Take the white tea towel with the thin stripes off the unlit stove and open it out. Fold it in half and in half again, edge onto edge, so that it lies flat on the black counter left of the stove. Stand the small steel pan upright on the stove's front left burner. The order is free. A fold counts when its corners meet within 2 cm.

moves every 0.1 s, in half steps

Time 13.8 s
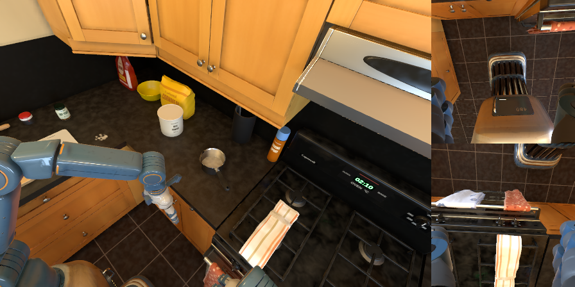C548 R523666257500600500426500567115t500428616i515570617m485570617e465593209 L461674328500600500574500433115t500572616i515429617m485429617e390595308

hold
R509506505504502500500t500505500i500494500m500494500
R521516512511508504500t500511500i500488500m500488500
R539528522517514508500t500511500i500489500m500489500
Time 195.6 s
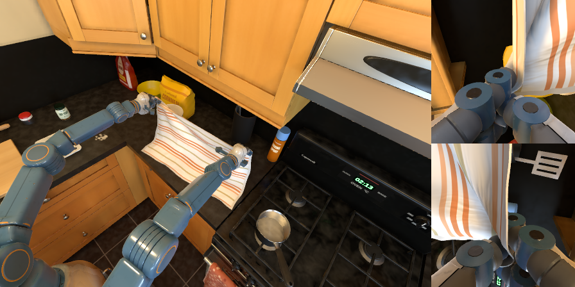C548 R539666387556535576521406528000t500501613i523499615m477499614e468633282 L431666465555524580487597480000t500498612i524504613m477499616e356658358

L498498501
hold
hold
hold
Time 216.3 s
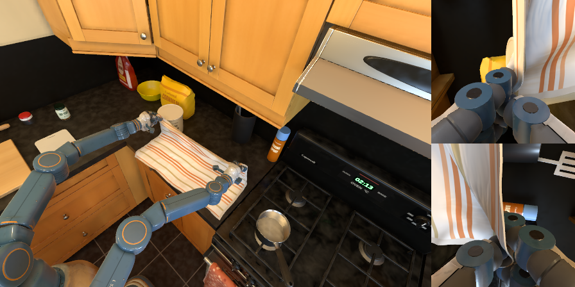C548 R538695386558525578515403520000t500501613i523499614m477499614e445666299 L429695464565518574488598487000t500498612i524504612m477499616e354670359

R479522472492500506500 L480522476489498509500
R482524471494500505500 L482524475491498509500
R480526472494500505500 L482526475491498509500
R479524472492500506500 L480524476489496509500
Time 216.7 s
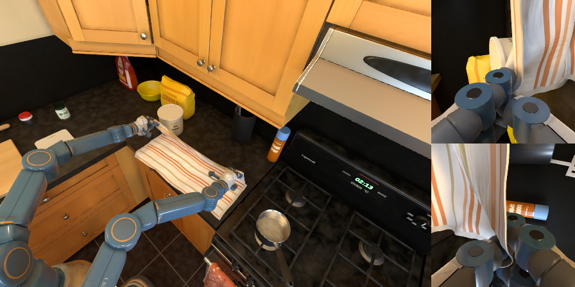C548 R534700381556531576519405525000t500501613i523499614m477499614e438664300 L426700459563526573483596480000t500498612i524504612m477499616e348667358

R479524472488500508500 L479524474489496509500
R480526472488500508500 L483526473489498509500
R480528472489500509500 L480528472487498510500
R479528472487500510500 L479528472487496510500
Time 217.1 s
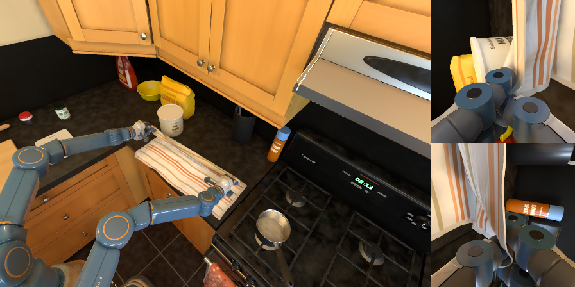C548 R529705375555540574524408532000t500501613i523499614m477499614e434661300 L422705454559537572476593472000t500498612i524504612m477499616e343661356

R480526472486500509500 L479528472488496508500e481486493
R480528472486500509500 L480528472488498508500e482494495
R480530472487500510500 L480528472487498510500e484490494
R479526474487500510500 L481526473487498510500e487490495
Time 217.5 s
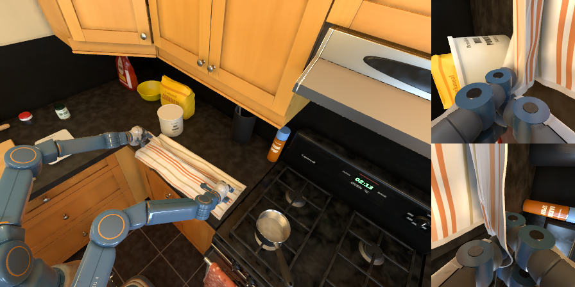C548 R524713368551552568531415542000t500501613i523499614m477499614e431657300 L416713447554549569470587461000t500498612i524504612m477499616e339659355

R482526475489500509500 L481526473489498509500e488496497
R483526477491500509500 L483524477491498509500e487500495
R485522478490500507500 L485524478491498509500e487504495
R486522480490500507500 L486522480490498507500e488508497
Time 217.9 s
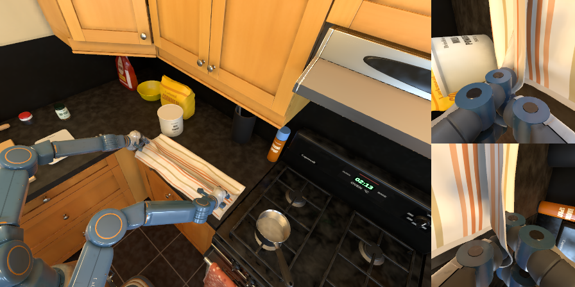C548 R520719363547561564536421549000t500501613i523499614m477499614e430655299 L413718442549558565465582454000t500498612i524504612m477499616e336659354

R487522482490500507500 L487522482490500507500e487510495
R486522480488500508500 L487522482490500507500e490514498
R486522480488500508500 L486522480490498507500e492504497
R487520482490500507500 L487522482490498507500t500489490e497498499
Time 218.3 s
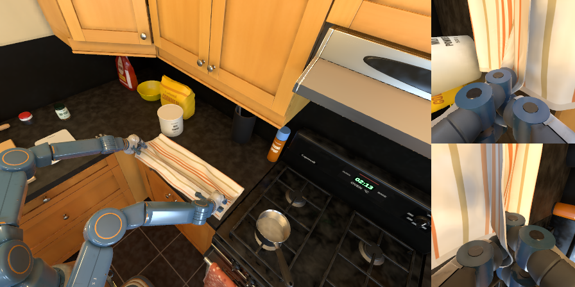C548 R517724359544568559540427555000t500501613i523499614m477499614e430653299 L410723438545565561461576448000t500498612i524504612m477499616e334661353

R488520484492500506500 L488520484491500509500
R493512490495500504500 L493512490
L498502496498500501500
hold
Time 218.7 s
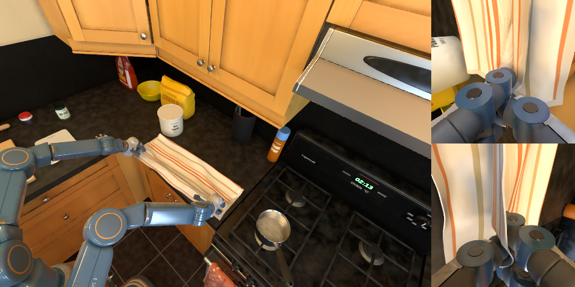C548 R516726357541572556543430558000t500501613i523499614m477499614e430652299 L408726436543569558459572444000t500498612i524504612m477499616e334661353

hold
hold
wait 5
R494506492502500499500 L494508496505500497500
R489512485504500498500 L491516489508500494500
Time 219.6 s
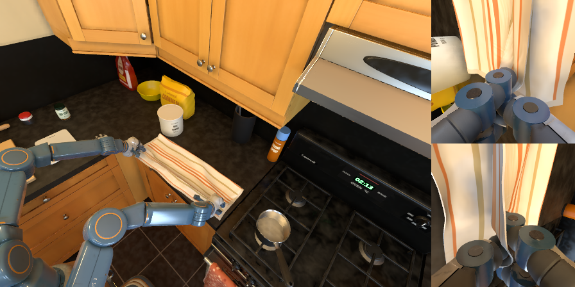C548 R516727356542572556543430557000t500501613i523499614m477499614e430652299 L408727435543568559459573445000t500498612i524504612m477499616e333661353

R486514484505500496500 L489518485509500491500
R488512484506500495500 L490516487510500493500
R490512483505500496500e486512502 L492516488510500493500e472544487
R491510486505500497500e481518502 L493514490510500493500e474542486
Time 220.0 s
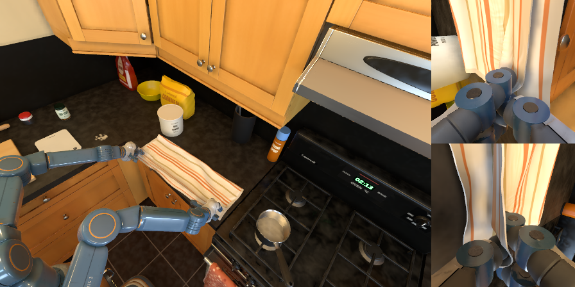C548 R513730353544568559540427555000t500501613i523499614m477499614e425656299 L406731432547561564464579451000t500498612i524504612m477499616e326670350

R494506492 L495508494
hold
hold
hold
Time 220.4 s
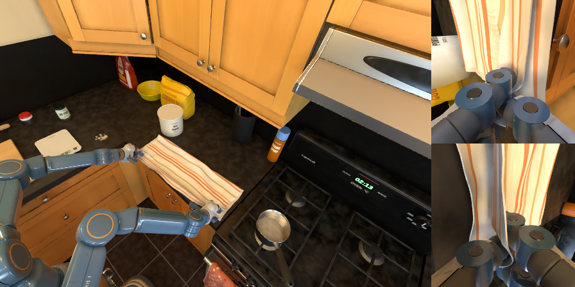C548 R512731352544567560540426554000t500501613i523499614m477499614e423658300 L405732432548559565465581453000t500498612i524504612m477499616e324673349

hold
hold
Rt500511490i494492495m506492495 Lt500490491i494504497m507510493
Rt500500497i494502500m506502500 Lt500502499i494494503m506500499
Rt500484503i494517505m507517505 Lt500518504i494480506m506483504
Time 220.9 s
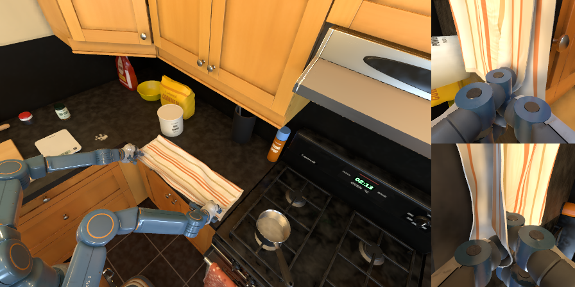C548 R512731352544567560540426554000t500500612i523499614m476499614e423658300 L405732432548559565465581453000t500498611i524503613m477500615e324673349

Rt500475504i494522503m506522503 Lt500526505i493475505m506477504
Rt500474504i493524504m508525502 Lt500526504i493472503m507475503
Rt500482501i495518501m505520500 Lt500521501i494477502m505481501
Rt500493500i498509500m503510500 Lt500510500i497488500m502491499
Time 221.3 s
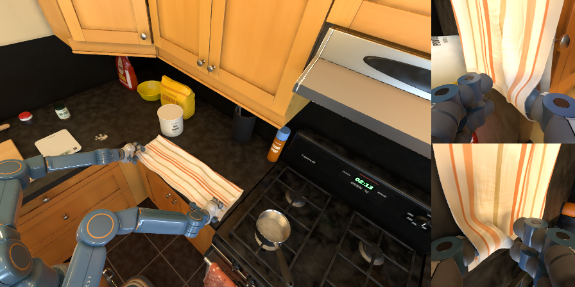C548 R512731352544567560540426554022t500476616i515521618m484521617e423658300 L405732432548559565465581453023t500523615i516478617m485477618e324673349

Ri499503500
Lt500505501i500499500
Rm500500501 L500504500
Lt500505502
Rt500499501
hold
Lt500505502
hold
Lt500506503m500501501
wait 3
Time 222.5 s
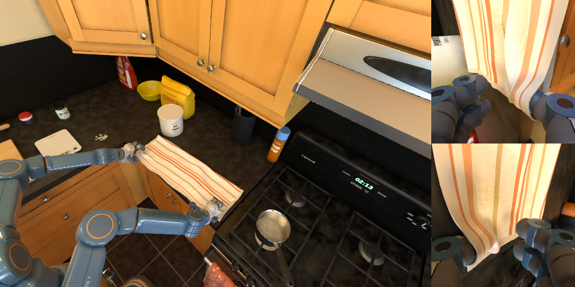C548 R512731352544567560540426554024t500476616i515523618m485523618e423658300 L405731432548559565465581453027t500525616i515475617m485476618e324673349

hold
R498502496 L497506497t500506502
R493500490 L491506491t500507502
R486498484 L488506484
R484496479 L486500480t500499500
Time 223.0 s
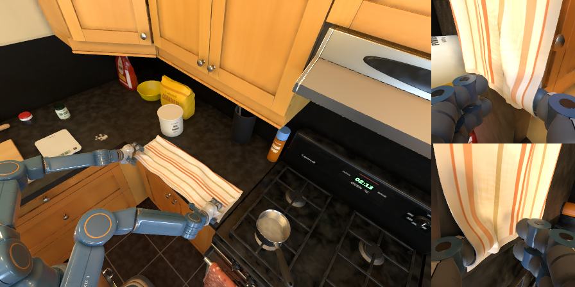C548 R511731350544567560540426554024t500476616i515523618m485523618e421658299 L404732430548559565465581453033t500531617i515475617m485476618e322673348

R485496478 L485498478t500496499
R486498480 L484498479
R487498482 L485500481t500497499
R485496481t500501500 L485500481
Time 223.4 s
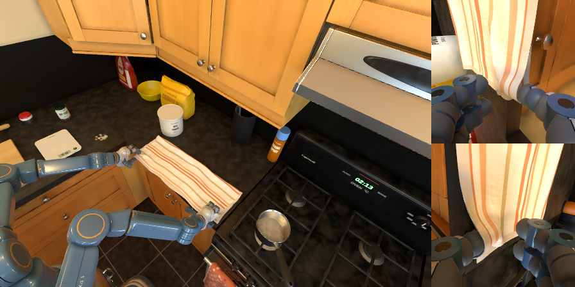C548 R507730345544567560540426554025t500475616i515523618m485523618e417657299 L400732425548559565465581453029t500527617i515475617m485476618e317674345

R486496480 L486498480
R486496480 L486498480
R488498484 L488500484e483498488
Le493500494
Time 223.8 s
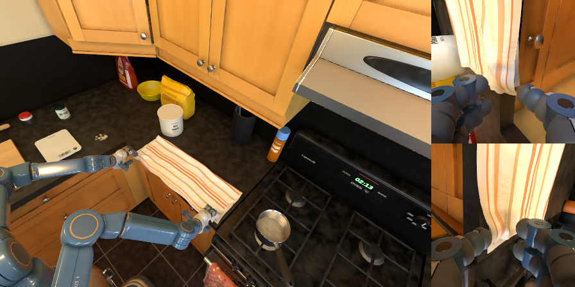C548 R505730341544567560540426554024t500476616i515523618m485523618e413657298 L398732421548559565465581453029t500526616i515475617m485476618e313675342

L499500498
R500500500
hold
L499498498
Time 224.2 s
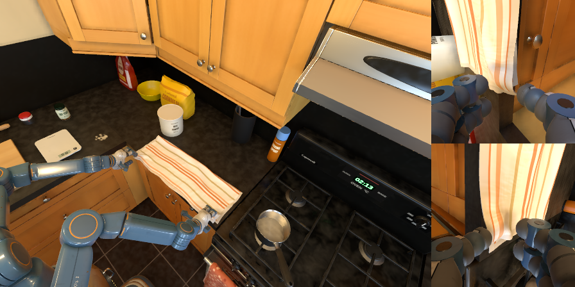C548 R504730341544567560540426554024t500476616i515523618m485523618e413657298 L397732421548559565465581453029t500526616i515475617m485476618e313675342

R500498500
R500486500500504504500
R500470500503508512500
R504464505507512519500
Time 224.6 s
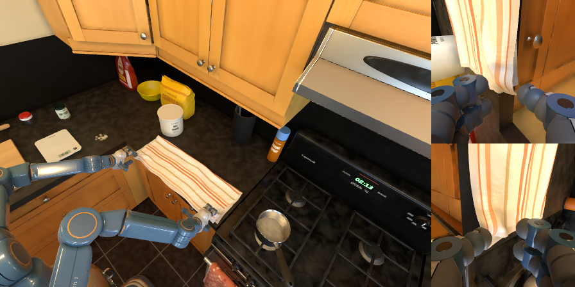C548 R504726341542569559547427551024t500476616i515523618m485523618e414652298 L397732421548559565465581453029t500526616i515475617m485476618e313675341

R510466513509518524500
R515474519511520524500
R518486520515522522500
R519494522516524521500
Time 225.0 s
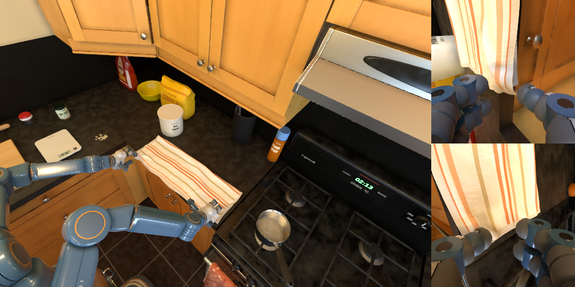C548 R508721345540570559566433535024t500476616i515523618m485523618e423641296 L397732421548559565465581453029t500526616i515475617m485476618e313675341

R520496524516524521500
R521498526516522521500
R521500526516522521500
R521502526515522519500
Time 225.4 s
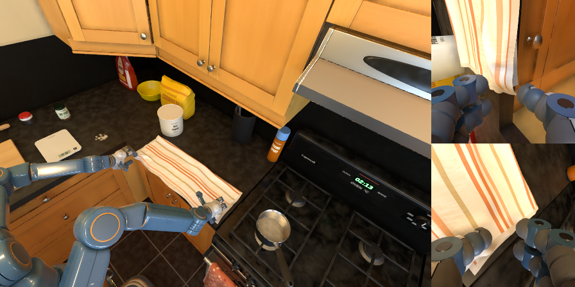C548 R513721351539569561581442514024t500476616i515523618m485523618e432638295 L397732421548559565465581453029t500526616i515475617m485476618e313675341

R522500525515524519500
R523500527516524521500
R521498528516522521500
R521500526516522521500
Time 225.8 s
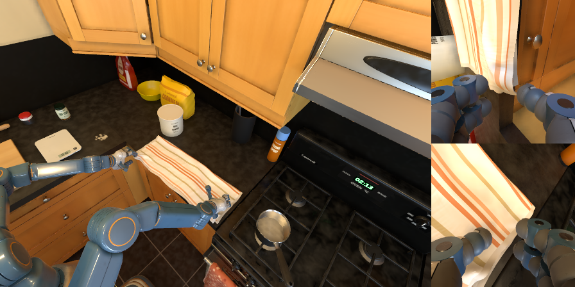C548 R518721358539568562589456492024t500476616i515523618m485523618e442637293 L397732421548559565465581453029t500526616i515475617m485476618e313675341

R521498528516522521500
R521500528515522519500
R521500526515524519500
R521500526516524521500
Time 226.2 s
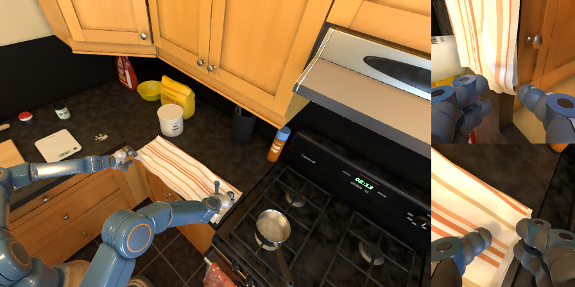C548 R522721364540566563592472471024t500476616i515523618m485523618e451638292 L397732421548559565465581453029t500526616i515475617m485476618e313675341

R521498528516522521500
R522500525516522521500
R520500524515522519500
R516502521515522517500
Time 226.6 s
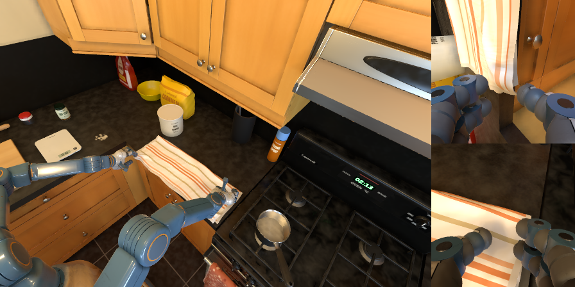C548 R527722369541565564588491453024t500476616i515523618m485523618e462640289 L397732421548559565465581453029t500526616i515475617m485476618e313675341

R514504516515518517500
R514514516509512511500
R515522519
R515528517
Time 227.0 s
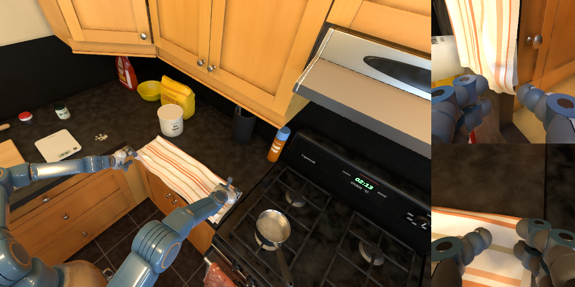C548 R530725373541564565584500446024t500476616i515523618m485523618e469646287 L397732421548559565465581453029t500526616i515475617m485476618e313675341

R512530512
R508520507
hold
hold
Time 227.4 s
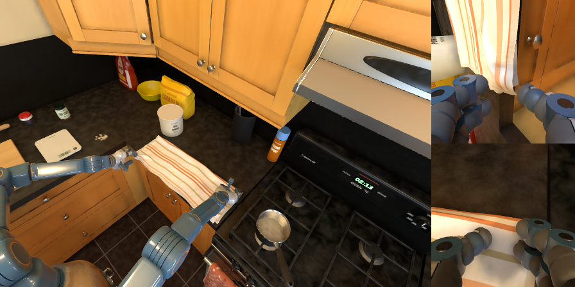C548 R532729375541564565584500447024t500476616i515523618m485523618e474652285 L397732421548559565465581453029t500526616i515475617m485476618e313675341

hold
R499506498
R500512500
R500512500
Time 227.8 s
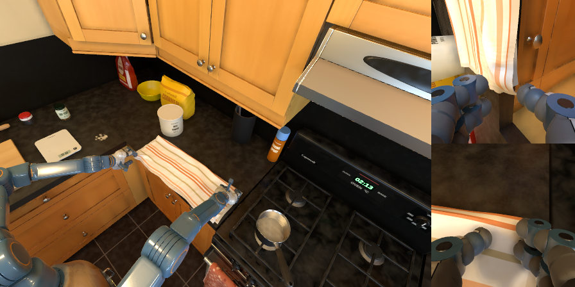C548 R532731375541564565585500447024t500476616i515523618m485523618e474653286 L397732421548559565465581453029t500526616i515475617m485476618e313675341

R500510500
R499508503501500502500
R505502506e542518472
R510498508e547524467
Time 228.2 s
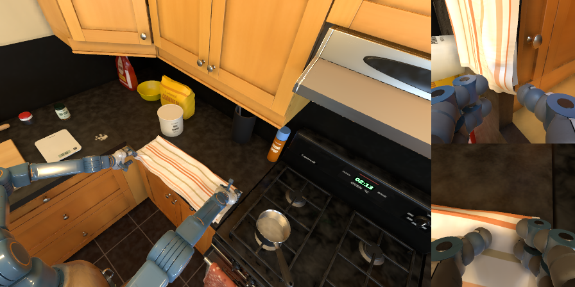C548 R532732376541564565584500446024t500476616i515523618m486523618e477656283 L397732421548559565465581453029t500526616i515475617m485476618e313675341

R512496508e532524479
R507498510
R506498508
R505500502
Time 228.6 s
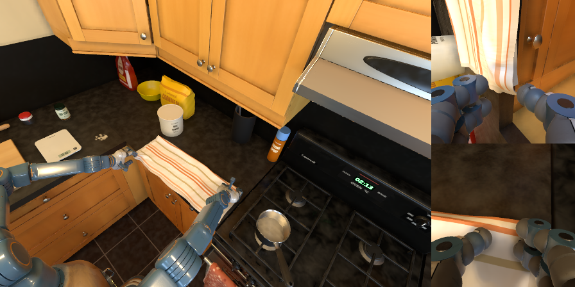C548 R534732378541564565585500447024t500476616i515523618m485523618e483661280 L397732421548559565465581453029t500526616i515475617m485476618e313675341

hold
R500498500
hold
hold
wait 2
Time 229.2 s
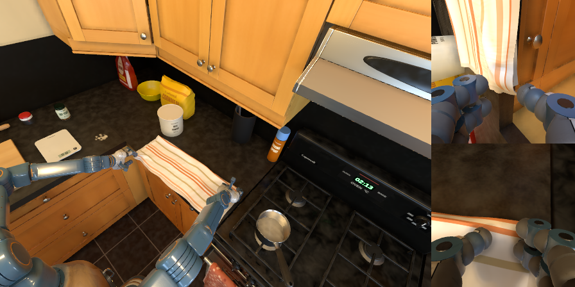C548 R535732378541564565585500447024t500476616i515523618m485523618e483662280 L397732421548559565465581453029t500526616i515475617m485476618e313675341

R496486495494494496500
R491474489487488491500
R485468483483484488500
R480468481483478486500
